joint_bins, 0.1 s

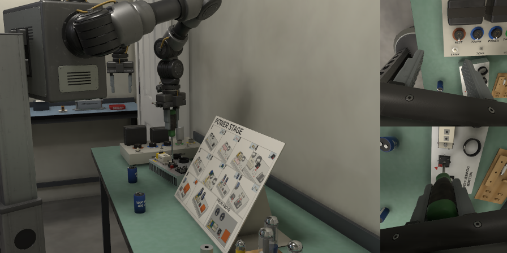R joints 110 3 -128 111 -49 6 -83, 447 -69 203, 0 0 -100, 99 12 0, 29. L joints 119 40 -117 126 -71 13 48, 438 272 312, 0 0 -100, 82 -57 0, 60. Torso joints 891. Base. Camera -441 -1248 490, 63 76 -19, 77 -64 -1

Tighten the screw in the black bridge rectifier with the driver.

127 128 129 128 127 128 98 1 129 128 128 128 128 129 128 140 127 128 128 128
